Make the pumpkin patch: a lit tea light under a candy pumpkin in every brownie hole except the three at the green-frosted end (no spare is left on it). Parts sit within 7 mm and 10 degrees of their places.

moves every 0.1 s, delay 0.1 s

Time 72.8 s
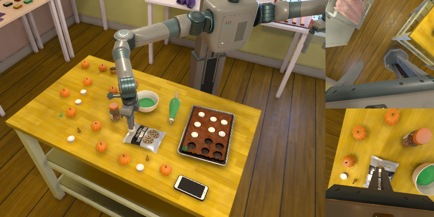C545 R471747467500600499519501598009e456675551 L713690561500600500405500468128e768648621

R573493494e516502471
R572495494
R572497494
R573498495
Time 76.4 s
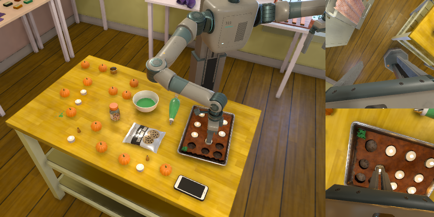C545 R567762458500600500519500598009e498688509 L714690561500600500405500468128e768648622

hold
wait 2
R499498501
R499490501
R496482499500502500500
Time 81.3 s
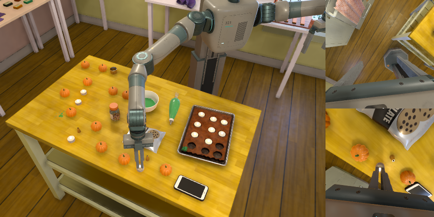C545 R481762418502597474599500511009e482687521 L714690561500600500405500468128e768648622

R501497501
R502490501
R503481502500499500500
R511469505500496500500
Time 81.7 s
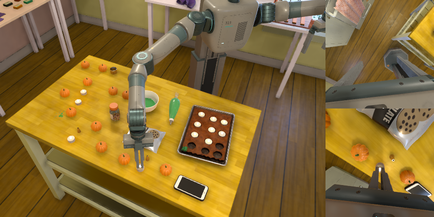C545 R481761418503597474599500511008e482687521 L713690561500600500405500468128e768648622

R521462508500492500500
R536461513500487500500
R548465516500483500500
R558472519500480500500e494489504
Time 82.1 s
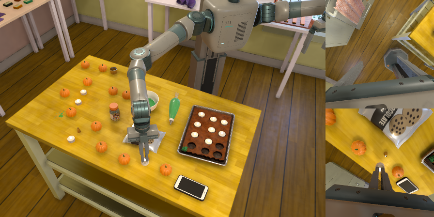C545 R489750421505597475598500520009e479683523 L713690561500600500405500468128e768648622

R562478521500478500500
R564485522500477499500
R565489522501476499500
R564493522501476499500
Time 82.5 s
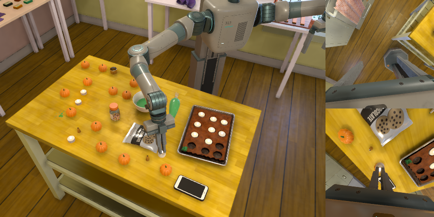C545 R509743427511597476590501544008e476680525 L714690561500600500405500468128e768648621

R564496521501476500500
R564498521500477500500
R565500521500477500500
R564502522500477499500
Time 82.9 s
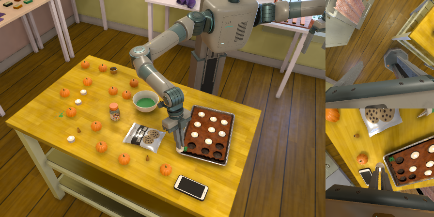C545 R531742434516597480575501567008e479680523 L714690561500600500405500468128e768648621

R565504522501476499500e520503483
R564506522501476499500
R564507521500476500500
R563510521500477500500
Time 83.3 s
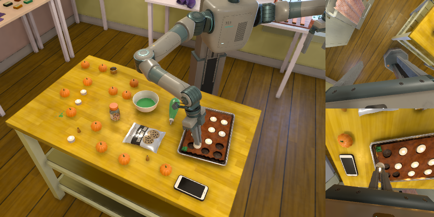C545 R552744441521597486554500584008e484682518 L714690561500600500405500468128e768648621

R563512521500477500500
R558515520500479499500
R551517518500482499500
R538518514500486499500
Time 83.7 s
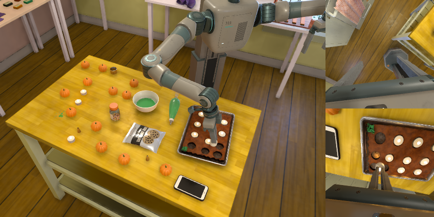C545 R572748447524597492530500595008e493685512 L714690561500600500405500468128e768648621

R526516510500491500500
R513511506500495500500
R505505503
R501501501
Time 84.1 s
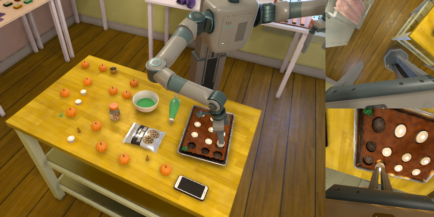C545 R581753450525597495520500598008e499688509 L714690561500600500405500468128e768648622

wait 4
R499499501
R498499501
hold
hold
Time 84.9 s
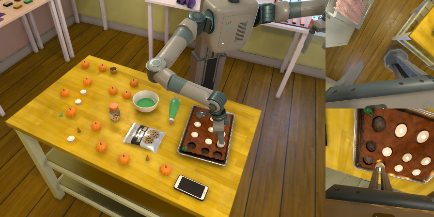C545 R581754450525597495520500598008e499688509 L714690561500600500405500468128e768648622

hold
R499507502
R499515502
R499519503
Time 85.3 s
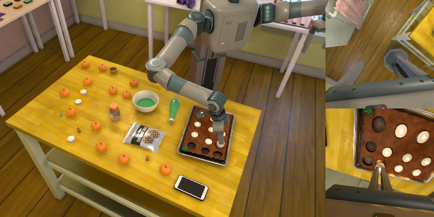C545 R581755450525597495520500598008e499688509 L714690561500600500405500468128e768648622

R499517502
R500512501
R500507501
R500504501
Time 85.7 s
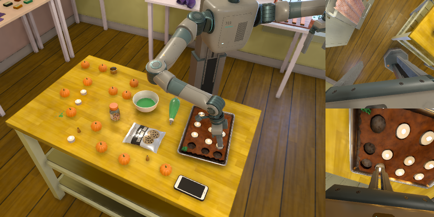C545 R581760451525597495520500598008e499691509 L714690561500600500405500468128e768648622

R499502501500500500514
hold
hold
hold
R500497501
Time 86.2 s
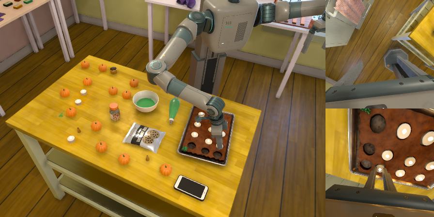C545 R580762451525597495520500598022e499692510 L714690561500600500405500468128e768648622

R499490501
R497481499500501500500
R486474494500506500500
R473472488500512500540
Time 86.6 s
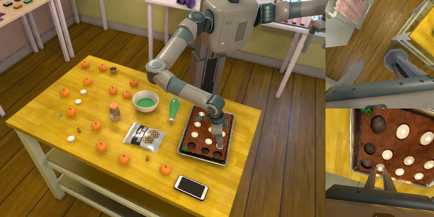C545 R580758450525597495521500598022e498691510 L714690561500600500405500468128e768648622

R460473481500518500540e483483508
R452477477500522500540
R448481475500524500513
R447485474500524500500
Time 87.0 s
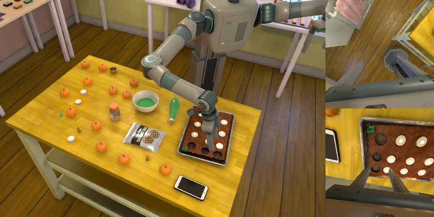C545 R567750444523597490540500592072e493686512 L714690561500600500405500468128e768648622

R447488473500525500500
R447490474500524500500
R447492474499525500500
R446493474499524500500
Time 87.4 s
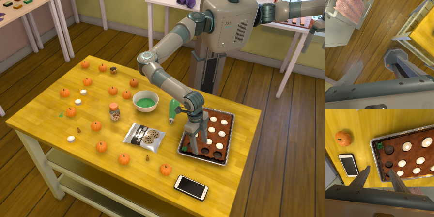C545 R547746433520597483567499574072e487683516 L714690561500600500405500468128e768648622

R447495474499525500500
R446497474500524501500
R447500474500525501500
R448503475500524501500
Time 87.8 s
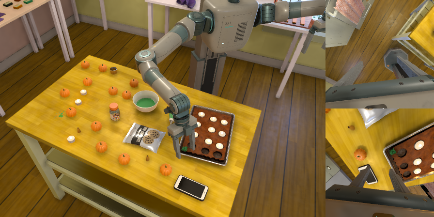C545 R532745425515597479583499556072e486682517 L714690561500600500405500468128e768648622

R451508477499523500500
R456512479499520501500
R467516485499515501500
R479517490499510501500
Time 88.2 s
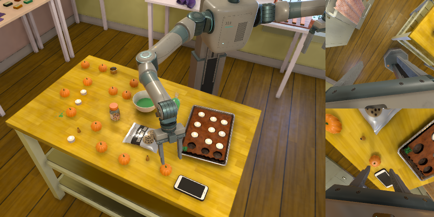C545 R516748417509597476594499533072e487683516 L714690561500600500405500468128e768648622

R489513496
hold
R499501501500501500500
R500499501
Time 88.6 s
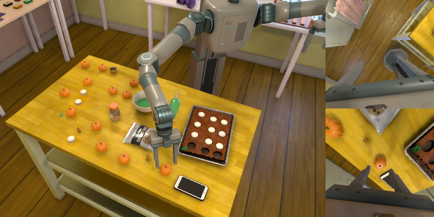C545 R512752415507597475596500527072e488685515 L714690561500600500405500468128e768648622

hold
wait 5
R501498502
hold
hold
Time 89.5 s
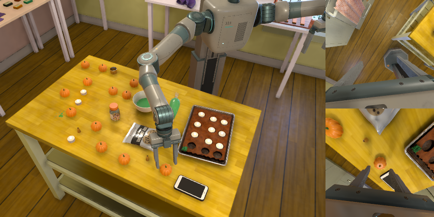C545 R512752415507597475596500526072e488685515 L714690561500600500405500468128e768648622

R500499502
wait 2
R500508502
R500518502
R500526502
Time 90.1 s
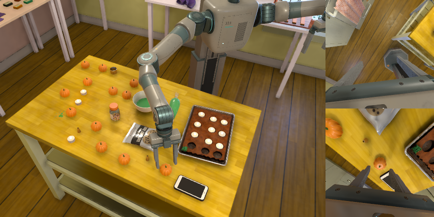C545 R512754415507597475596500526072e488685515 L714690561500600500405500468128e768648622

R499528502
R499524501
R500517501
R501509501
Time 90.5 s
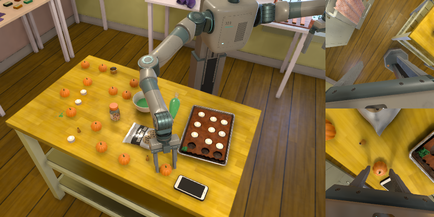C545 R511763415507597476596500526072e489689515 L714690561500600500405500468128e768648622

R501503502
hold
R500498502500500500481
R500498501
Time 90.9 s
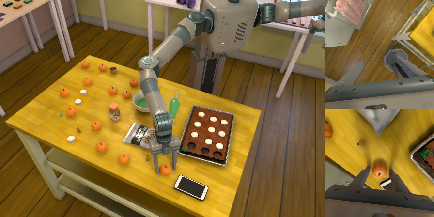C545 R512765415507597475596500526066e489690515 L714690561500600500405500468128e768648622

hold
hold
R501497501
R502490502
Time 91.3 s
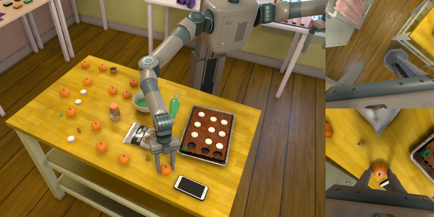C545 R512765415507597476596500526055e489690515 L714690561500600500405500468128e768648622

R505481504499498500500e498490499
R514472509499493500500
R526467515500488500500
R538468521500483500500
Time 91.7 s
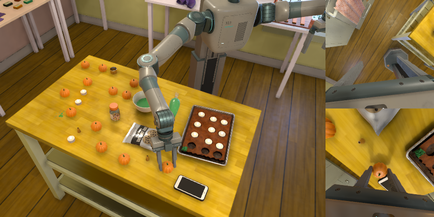C545 R515757417509597475595500532055e487686516 L713690561500600500405500468128e768648622

R547472525500479500500
R551478526500476500500
R553482527500476500500
R553486528501475500500
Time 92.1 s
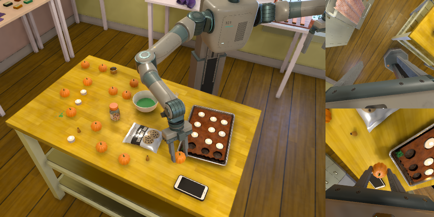C545 R529750424513597477585500552055e485684517 L714690561500600500405500468128e768648622

R553489528501475500500
R553492528501475500500
R553494528500476499500
R553497528500476499500
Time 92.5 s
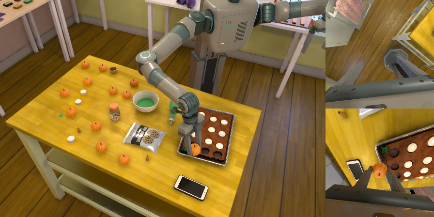C545 R547747433518597483567501574055e487683516 L714690561500600500405500468128e768648622

R553499528500476499500e515501489
R554501529500475500500
R553503528500476500500
R550506526500477500500
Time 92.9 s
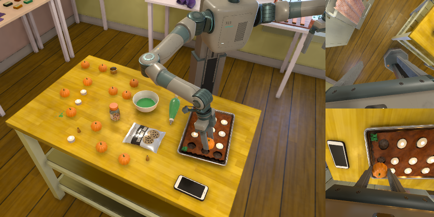C545 R565747442523597488544501590055e490684513 L714690561500600500405500468128e768648622

R543510523501480500500
R533514519501484500500
R522515513501489499500
R512512508500494499500
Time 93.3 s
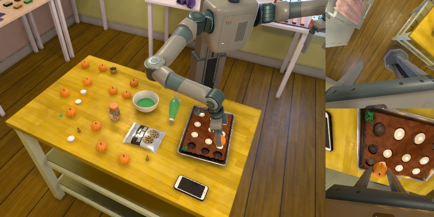C545 R579751449524597494523500597055e497686510 L714690561500600500405500468128e768648622

hold
hold
hold
hold
R499506501
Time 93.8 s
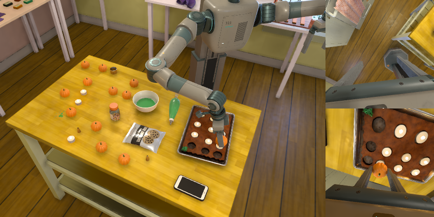C545 R581753451525597495519500598055e498688509 L714690561500600500405500468128e768648622

R498513501
R498517502
R499515502
R500511501
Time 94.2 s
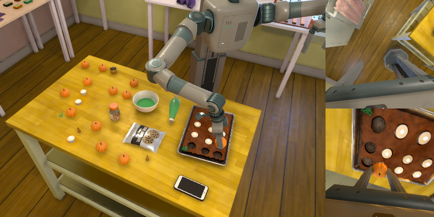C545 R580757451525597495519500598055e498689509 L714690561500600500405500468128e768648622

R500507501
hold
R500501501500500500509
hold
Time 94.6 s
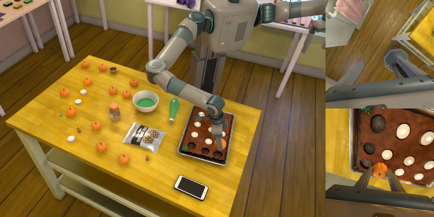C545 R580760451525597495519500598055e498691510 L714690561500600500405500468128e768648622

R499500501
hold
R499498501
R500490501
R499480501
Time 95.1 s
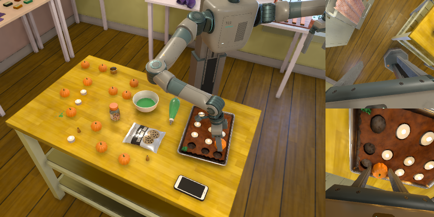C545 R580760451525597495519500598064e498691510 L714690561500600500405500468128e768648622

R493469500500502500500
R483461498500506500506
R466462495500511500500
R449468492500517500500
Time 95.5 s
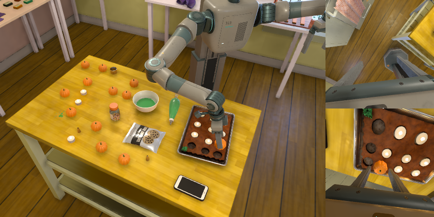C545 R579752450525597494522500598070e497687510 L714690561500600500405500468128e768648622

R438476490500520500500e468485521
R432482489500522500500e467486523
R431487489500523500500
R430491489500523500500
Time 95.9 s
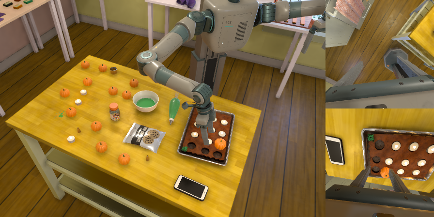C545 R560743447524597489541500591070e486682517 L714690561500600500405500468128e768648622

R430493489500523500500
R430494489500523501500
R430496489500524501500
R430498489500524501500
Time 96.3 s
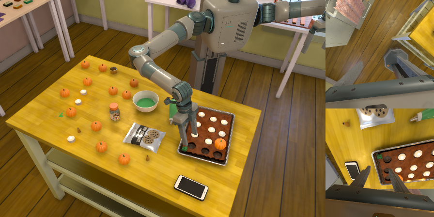C545 R537740443520597484564500577070e476680525 L714690561500600500405500468128e768648622

R429499489500524500500
R429500489500523500500
R429501489499523500500
R430503489499523501500
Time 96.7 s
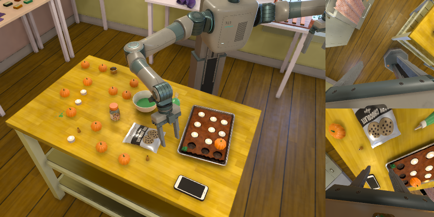C545 R513740438515597479583499556070e470679531 L714690561500600500405500468128e768648622

R430505489500523501500
R430507489500524501500e498498503
R431509489500523501500
R432511490499523501500
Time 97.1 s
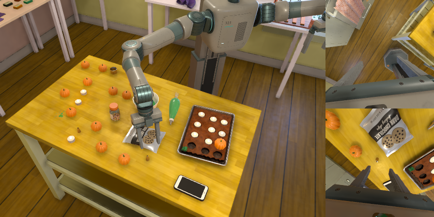C545 R490742434509597476595499532070e468679534 L713690561500600500405500468128e768648622

R437514491499521501500
R445517492499519501500
R460519494500514501500
R474518496500509501500
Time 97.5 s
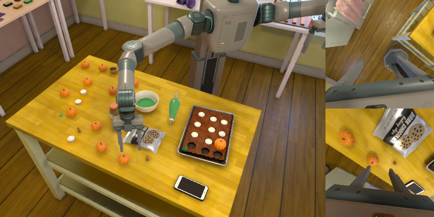C545 R468747430503597474600499508070e469680533 L713690561500600500405500468128e768648622

R487512499
hold
R499501501
hold
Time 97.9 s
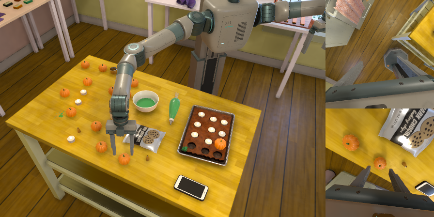C545 R461752429500597475600500500070e471681531 L713690561500600500405500468128e768648621

hold
hold
hold
R502508502
R502517503
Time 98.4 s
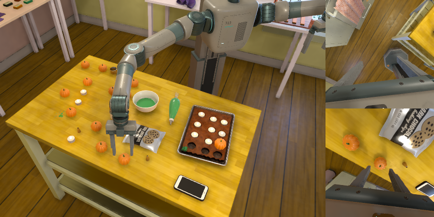C545 R461752429500597474600500500070e471682531 L713690561500600500405500468128e768648621

R502526503
R501528502
R500523501499501500500
R500516501
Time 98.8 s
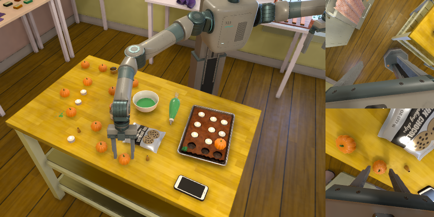C545 R462761429500597475600500500070e471684531 L713690561500600500405500468128e768648621

R501508502
R501503502500500500500
hold
R501498501500500500483
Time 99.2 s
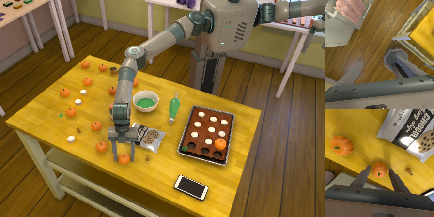C545 R461765429500597474600500499070e471686531 L713690561500600500405500468128e768648621

R501498501
hold
hold
R501497502
R502490502
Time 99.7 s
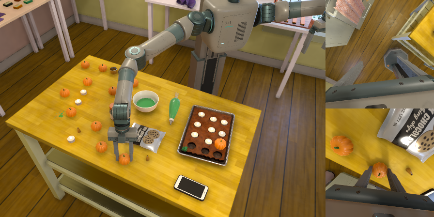C545 R461764429500597474600500499055e471686531 L713690561500600500405500468128e768648621

R505481503500499500500
R515471506500495500500
R527466510500491500500
R541466514500487500500
